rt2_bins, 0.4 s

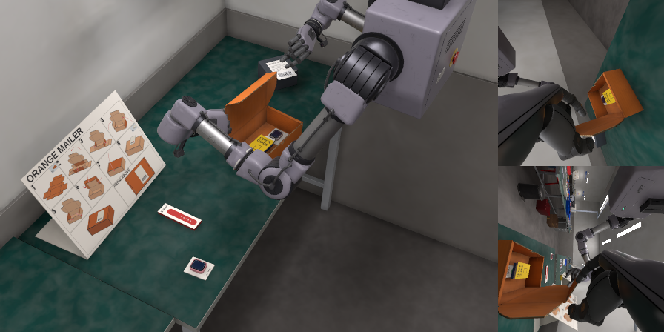R 449 -173 1027, 50 72 -48, -66 68 34, 24, tips 15 20 124, 23 73 125, 5 44 74, -11 40 66, -27 37 60. L 486 173 984, 47 -71 -52, 86 51 6, 23, tips 15 -20 124, 23 -74 126, 5 -43 74, -11 -40 66, -27 -37 60. Base. Camera -312 1203 2112, 39 -59 -71, -84 -55 0

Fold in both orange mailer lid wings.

0 130 121 105 87 91 147 192 128 128 128 128 128 128 128 128 128 128 128 128 128 128 128 128 128 128 128 128 128 194 128 128 128 128 128 128 128 128 128 128 128 128 128 128 128 128 128 128
